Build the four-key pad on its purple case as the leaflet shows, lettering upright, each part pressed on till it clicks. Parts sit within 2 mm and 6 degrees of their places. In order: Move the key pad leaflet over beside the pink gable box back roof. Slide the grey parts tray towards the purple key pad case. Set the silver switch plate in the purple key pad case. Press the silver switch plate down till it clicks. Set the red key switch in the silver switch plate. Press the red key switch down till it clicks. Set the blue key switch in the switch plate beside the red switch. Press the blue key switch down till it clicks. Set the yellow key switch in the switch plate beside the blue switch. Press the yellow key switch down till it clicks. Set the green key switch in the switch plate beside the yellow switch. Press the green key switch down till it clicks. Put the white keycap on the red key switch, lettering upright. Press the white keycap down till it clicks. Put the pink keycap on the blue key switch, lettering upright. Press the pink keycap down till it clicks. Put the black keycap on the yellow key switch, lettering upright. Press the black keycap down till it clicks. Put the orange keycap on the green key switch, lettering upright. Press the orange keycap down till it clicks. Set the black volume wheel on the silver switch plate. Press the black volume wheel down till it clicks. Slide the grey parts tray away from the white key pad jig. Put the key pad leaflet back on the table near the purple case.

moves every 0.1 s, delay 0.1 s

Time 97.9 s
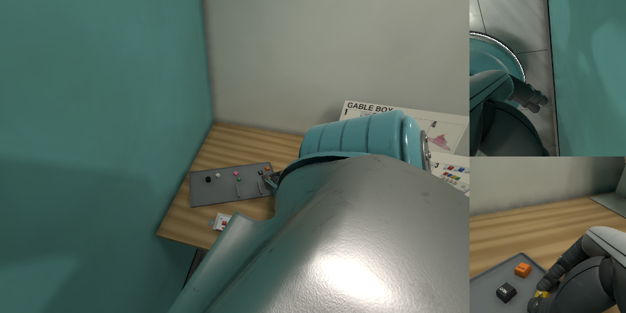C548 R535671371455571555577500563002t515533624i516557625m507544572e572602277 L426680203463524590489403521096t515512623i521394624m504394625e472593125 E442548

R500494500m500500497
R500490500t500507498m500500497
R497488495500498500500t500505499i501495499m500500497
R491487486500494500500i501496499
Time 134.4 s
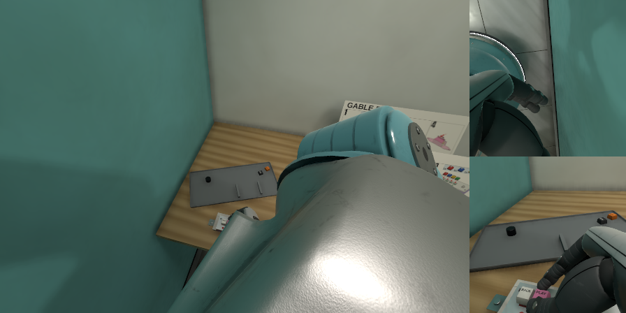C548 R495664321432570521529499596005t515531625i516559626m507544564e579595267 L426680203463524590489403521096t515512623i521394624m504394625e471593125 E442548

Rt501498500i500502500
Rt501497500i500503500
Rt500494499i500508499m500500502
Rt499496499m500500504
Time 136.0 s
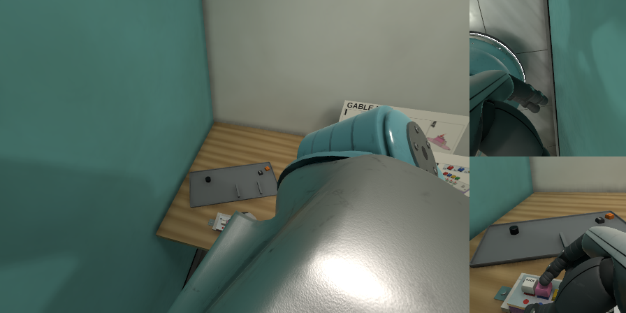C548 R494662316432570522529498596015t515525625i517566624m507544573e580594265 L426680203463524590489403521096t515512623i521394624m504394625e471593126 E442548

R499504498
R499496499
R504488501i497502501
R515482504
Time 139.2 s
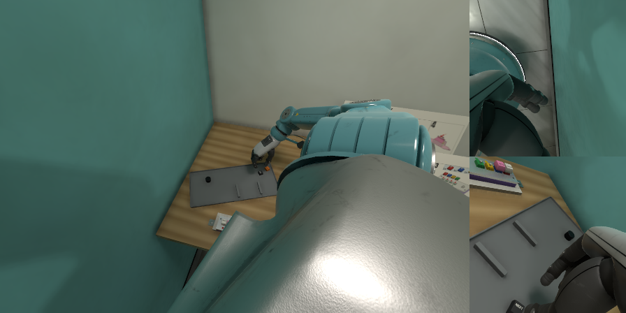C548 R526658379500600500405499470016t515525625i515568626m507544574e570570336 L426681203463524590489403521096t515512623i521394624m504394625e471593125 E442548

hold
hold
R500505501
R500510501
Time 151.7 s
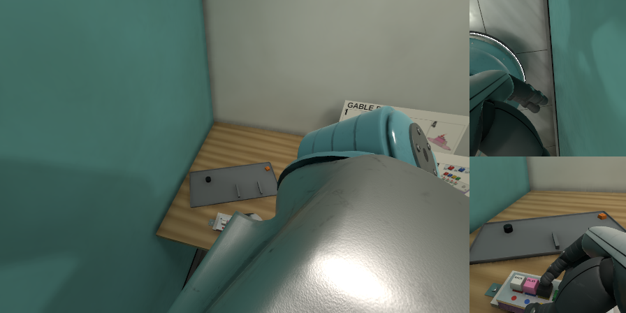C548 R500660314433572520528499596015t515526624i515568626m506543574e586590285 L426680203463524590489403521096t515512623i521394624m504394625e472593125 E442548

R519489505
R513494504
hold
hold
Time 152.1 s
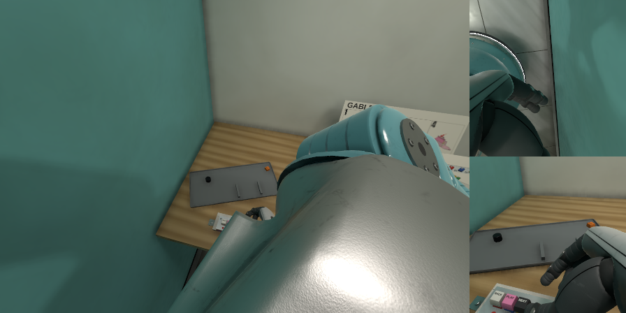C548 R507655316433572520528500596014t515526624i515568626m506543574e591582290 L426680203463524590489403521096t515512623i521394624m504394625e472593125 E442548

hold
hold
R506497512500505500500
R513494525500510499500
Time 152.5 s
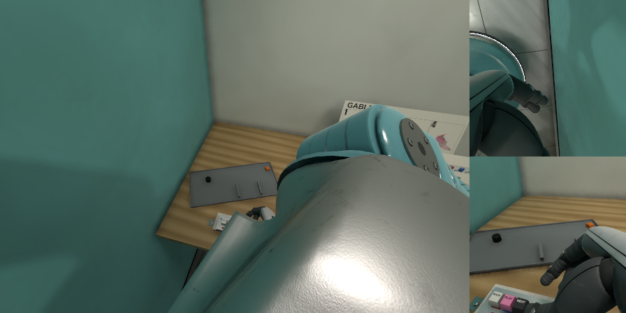C548 R508655317434572520529500596014t515526624i515568626m506543574e591582290 L426680203463524590489403521096t515512623i521394624m504394625e472593125 E442548

R519494537499514499500
R522497545499518498500
R523500549500519498500e498504496
R524502549500519498500e495511483
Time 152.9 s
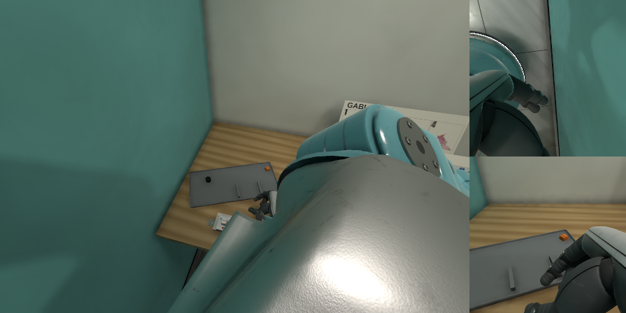C548 R516653334441573534550500587014t515526624i515568626m506543574e592580292 L426680203463524590489403521096t515512623i521394624m504394625e471593125 E442548

R525504549499519498500e491518476
R524506549499520499500e484525477
R524508549499520499500e478528484
R524509548499519498500e477526500
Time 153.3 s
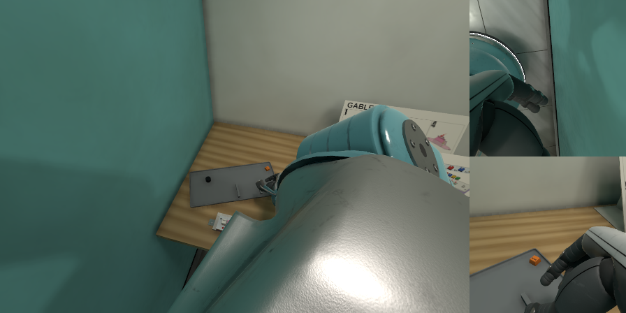C548 R527655356454575548572500569014t515526624i515568626m506543574e589587284 L426680203463524590489403521096t515512623i521394624m504394625e472593125 E442548

R522511545499518498500e479521514
R519511541499516499500e480517520
R514509530499512499500e484512516
R508507517500508499500e489508510
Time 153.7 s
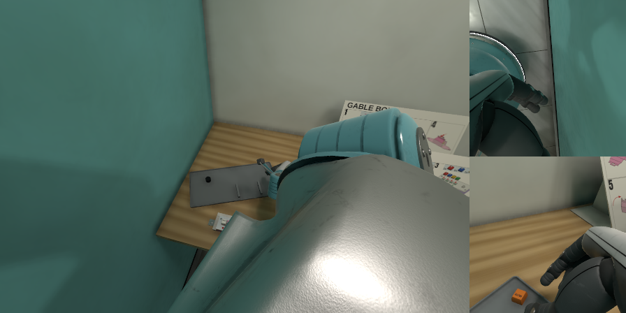C548 R537660374468576556587500549014t515526624i515568626m506543574e580596288 L426680203463524590489403521096t515512623i521394624m504394625e472593125 E442548

R504503507
R501501502500501500500
hold
hold
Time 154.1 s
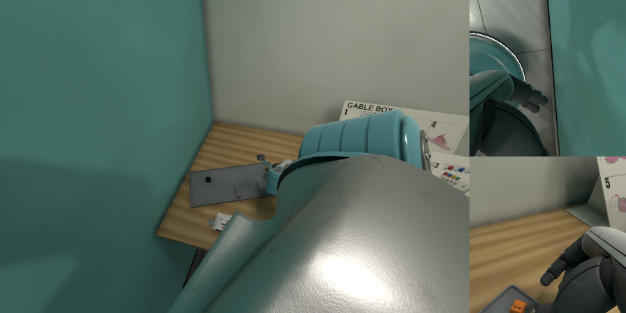C548 R539661378471577558589500545014t515526624i515568626m506543574e577598291 L426680203463524590489403521096t515512623i521394624m504394625e472593125 E442548

R497502504
R494504508
R491507511500499500500
R491510512
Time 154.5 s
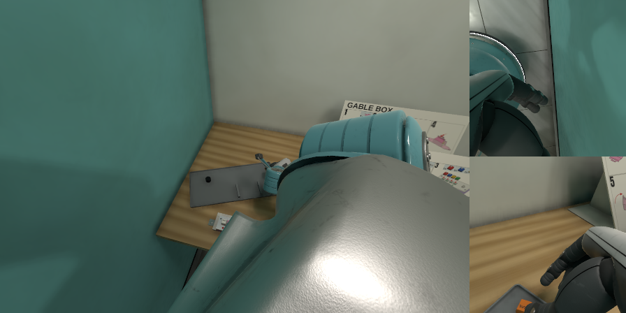C548 R537662380471576557589500545014t515526624i515568626m506543574e575599292 L426680203463524590489403521096t515512623i521394624m504394625e472593125 E442548

R492513510
R494514507500499500500
R497511503
R499507501
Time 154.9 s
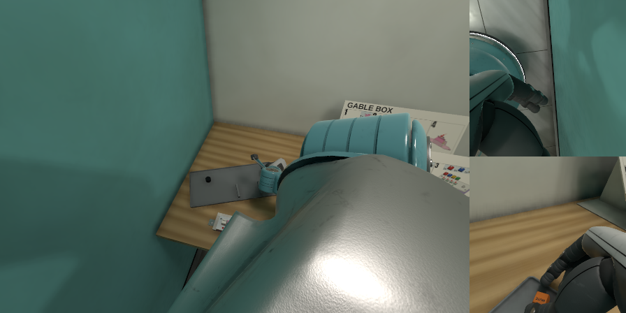C548 R534668384470577557589500546014t515526624i515568626m506543574e570602295 L426680203463524590489403521096t515512623i521394624m504394625e472593125 E442548

R497503499
R495501497
R494500496
R494500496
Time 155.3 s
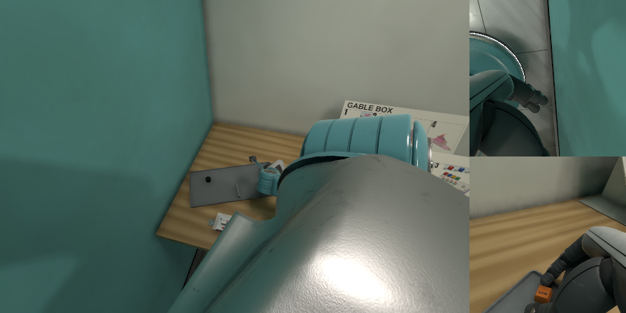C548 R533669383470577557589500546014t515526624i515568626m506543574e569603295 L426680203463524590489403521096t515512623i521394624m504394625e472593125 E442548

R494500497e498500502
R494499497
R499493496
R504486494
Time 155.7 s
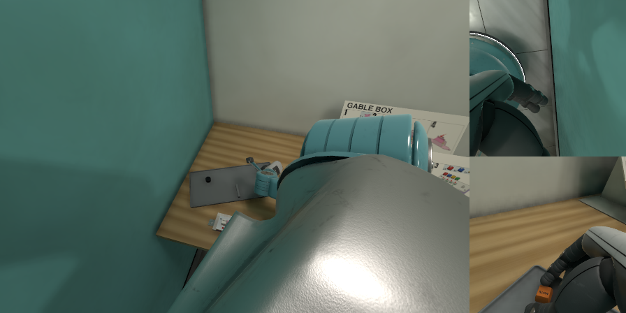C548 R530669382470577557589500546014t515526624i515568626m506543574e568603295 L426681203463524590489403521096t515512623i521394624m504394625e471593125 E442548

R510483491
R513485488
R512490489
R508494492
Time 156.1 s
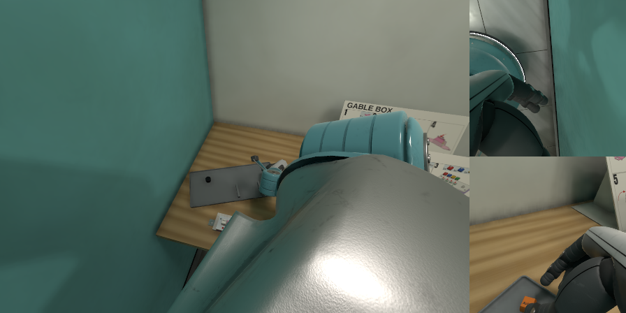C548 R534662377470577557589500546014t515526624i515568626m506543574e573600292 L426681203463524590489403521096t515512623i521394624m504394625e471593125 E442548

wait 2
R500500500
hold
R500500501
R498503504e499500507
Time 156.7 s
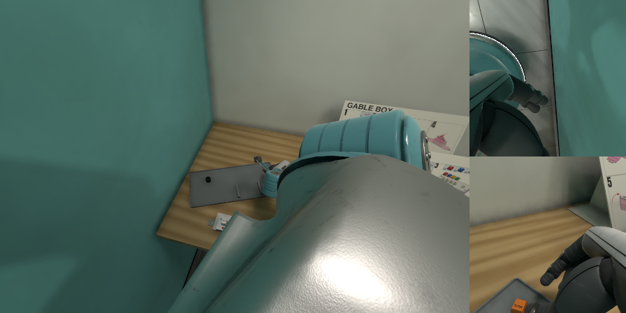C548 R536661376470577557589500546014t515526624i515568626m506543574e576599289 L426681203463524590489403521096t515512623i521394624m504394625e471593125 E442548

R496507508500499500500e496502510
R494511512500498500500
R493513514500498500500
R494514511500498500500
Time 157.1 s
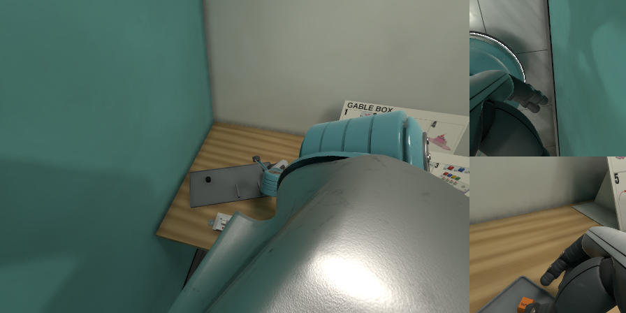C548 R534664379469577557588500548014t515526624i515568626m506543574e574600293 L426680203463524590489403521096t515512623i521394624m504394625e472593125 E442548

R496515507500498500500
R498512504
R500508501
R500503500
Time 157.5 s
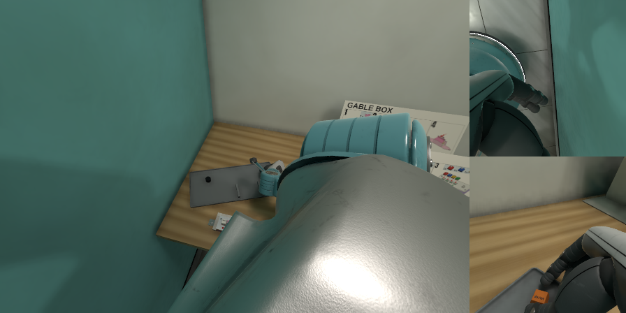C548 R532670383468576556587500550014t515526624i515568626m506543574e570602295 L426680203463524590489403521096t515512623i521394624m504394625e472593125 E442548

hold
R500500500
hold
Rt500503500i500496500
Rt500505500i500494500
Rt500505500i501494500
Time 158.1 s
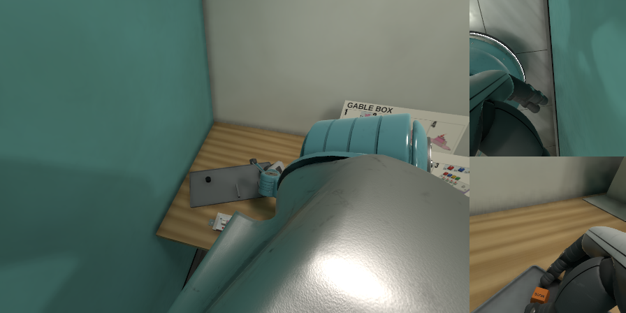C548 R533670383468576556587500550013t515527624i515567626m506543574e569603295 L426680203463524590489403521096t515512623i521394624m504394625e472593125 E442548

Rt500505500i501494500
Rt500504500i501494500
Rt499505500i500494500
Rt500503499i500496499
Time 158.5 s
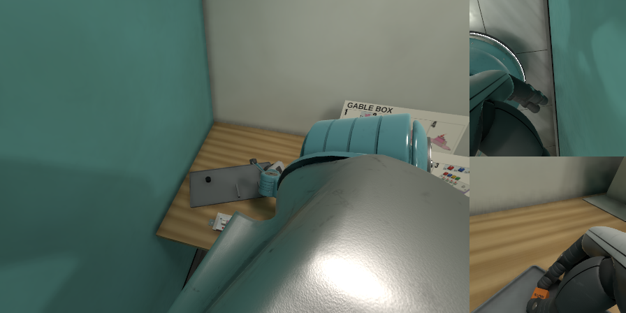C548 R533670383468576556587500550005t516532625i516560626m506543574e569603295 L426680203463524590489403521096t515512623i521394624m504394625e472593125 E442548

Rt501507498i501493497m500500497
hold
R500498500t500509498i501491498m500500497
R500495500m500500497
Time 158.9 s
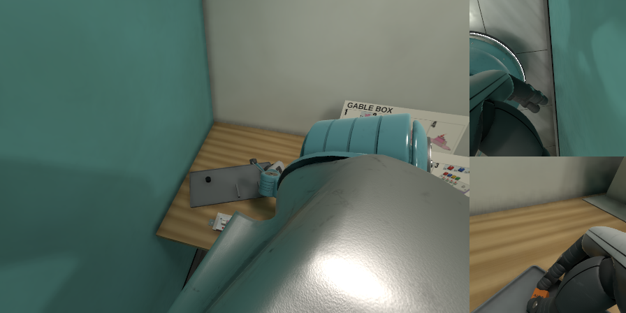C548 R533670383468576556587500550004t516532625i516559626m506543572e569602295 L426680203463524590489403521096t515512623i521394624m504394625e472593125 E442548

R500491501
R500489500500498500500t501508498m500500497
R500487499500491500500e519485504
R500486496500482500500m500500497
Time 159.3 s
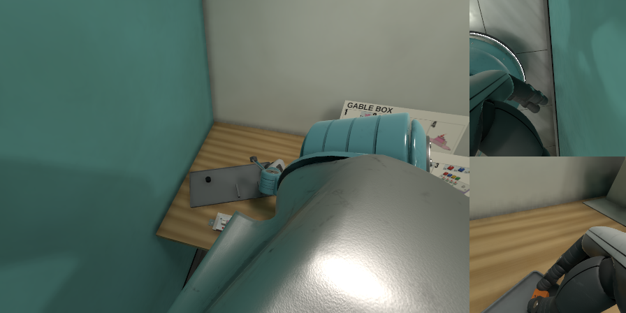C548 R532667383467576556586500551003t515533625i516559626m506543569e571601295 L426680203463524590489403521096t515512623i521394624m504394625e472593125 E442548

R499482493500473500500
R497478491500467500500
R495478488500465500500m500501498e533459506
R494479486499464500500e526461506
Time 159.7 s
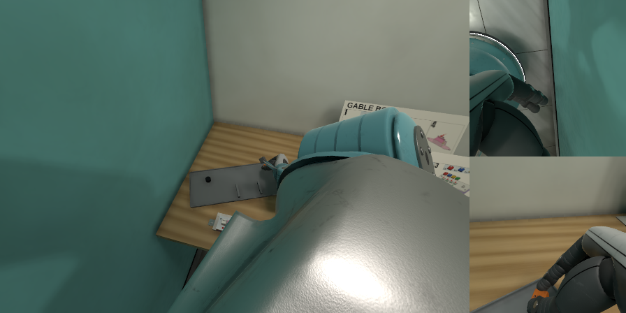C548 R531659380450577540562499578003t515533625i516558626m506544566e585588298 L426680203463524590489403521096t515512623i521394624m504394625e471593125 E442548

R493481485500464501500e520463509
R492482484500464501500e514467512
R492485483500465500500
R490486483500465501500
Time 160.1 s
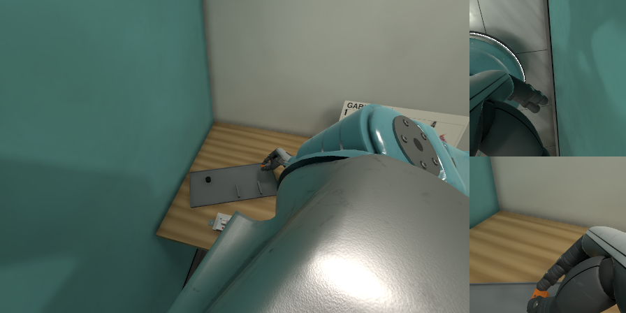C548 R527651372436577509514500599004t515533625i516558626m506545565e594572301 L426681203463524590489403521096t515512623i521394624m504394625e471593125 E442548

R490488482500464501500
R489489481500464500500e497491517
R488491480499464500500
R487493479499464500500
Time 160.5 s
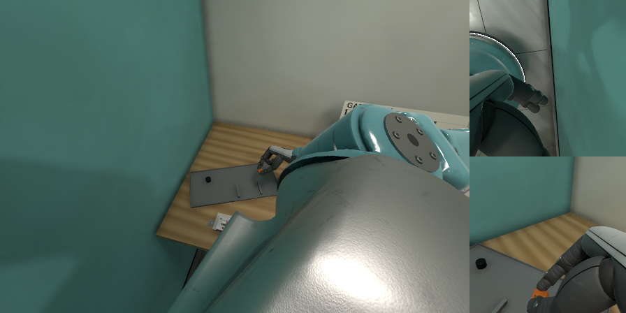C548 R523646362440577476462499592004t515533625i516558626m506545565e595565308 L426680203463524590489403521096t515512623i521394624m504394625e471593125 E442548

R487495478500465500500
R486496478500465500500
R485498477499464500500
R485499477499464500500
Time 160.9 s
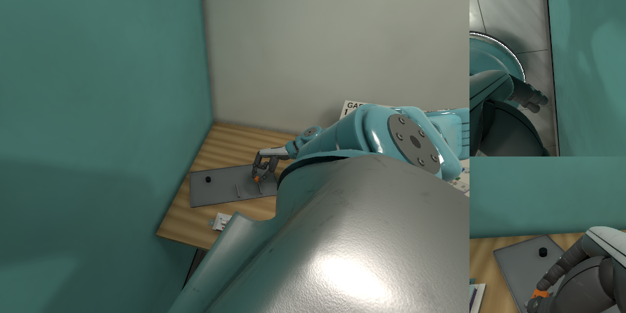C548 R518643352461577449420500560004t515533625i516558626m506545565e590563319 L426680203463524590489403521096t515512623i521394624m504394625e472593125 E442548

R485501477500465501500e474502529
R485502476500465500500e471506527
R486504476500465500500e469510524
R486505477500465500500e469517518
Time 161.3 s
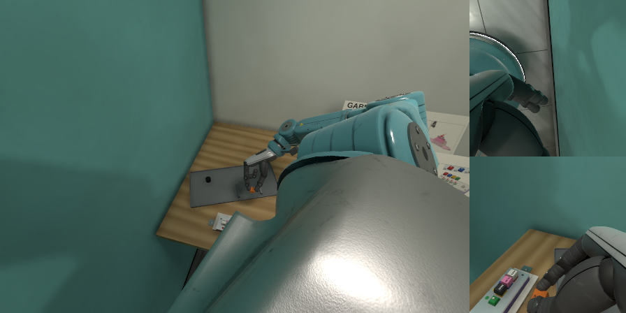C548 R513644341492576436401500511004t515533625i516558626m506545565e578564332 L426680203463524590489403521096t515512623i521394624m504394625e471593125 E442548

R486508476500465500500e468524512
R486510476500465500500
R486512477500465500500
R486514477500464500500
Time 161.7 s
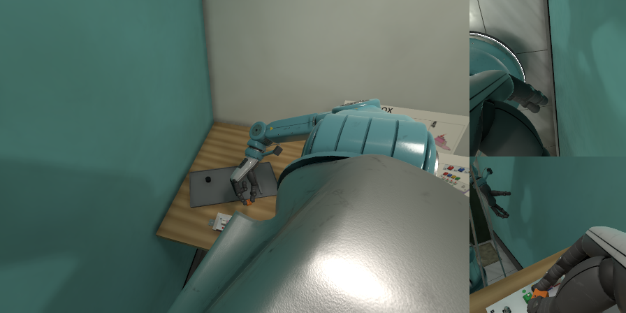C548 R509647331526576441409500459004t515533625i516558626m506545565e565574338 L426680203463524590489403521096t515512623i521394624m504394625e472593125 E442548

R486516478500464500500
R488517479500465500500
R490518482501467501500
R492518486501471501500
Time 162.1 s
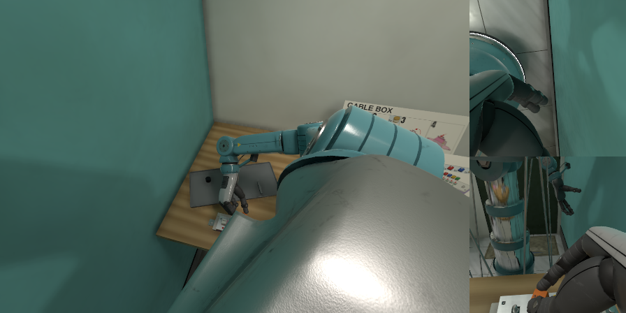C548 R504654322553576462442499418004t515533625i516558626m506545565e547587337 L426680203463524590489403521096t515512623i521394624m504394625e472593125 E442548

R495514490500479500500
R497509494500487500500
R499504498500493500500
hold
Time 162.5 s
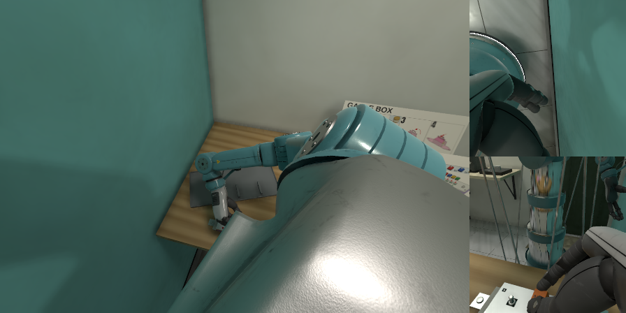C548 R502660318562576481472499404004t515533625i516558626m506545565e536592335 L426680203463524590489403521096t515512623i521394624m504394625e472593125 E442548

hold
R500503499500503500500
R500505498500505500500
R500506499
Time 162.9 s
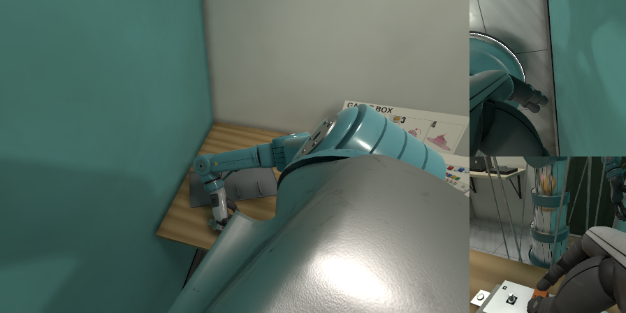C548 R502661318562576482473499404004t515533625i516558626m506545565e535593334 L426680203463524590489403521096t515512623i521394624m504394625e472593125 E442548

R500506500
R500505500
R499503500
hold
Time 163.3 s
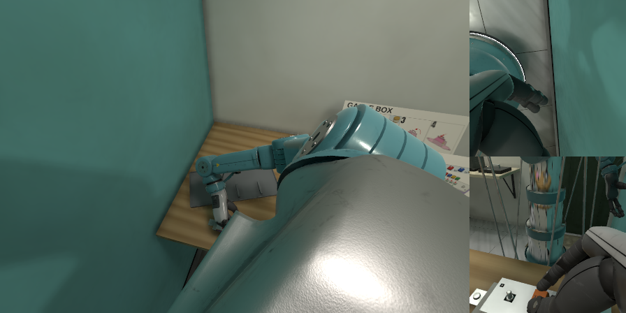C548 R502663318561576480470499405004t515533625i516558626m506545565e535593334 L426680203463524590489403521096t515512623i521394624m504394625e472593125 E442548

R500501499
hold
hold
Rt500507498i501494498
Rt500502499i500498499
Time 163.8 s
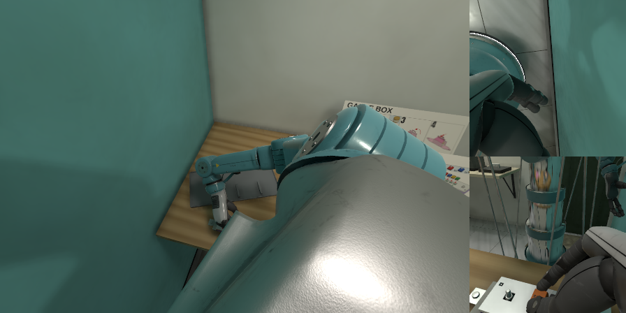C548 R502664318561576480470499405004t516532625i516558626m506545565e534594333 L426680203463524590489403521096t515512623i521394624m504394625e471593125 E442548

Rt500499500i500501500
Rt500499500i500502500
Rt500499500i500502500
Rt500498500i499503500
Rt500495500i499507500m500500502
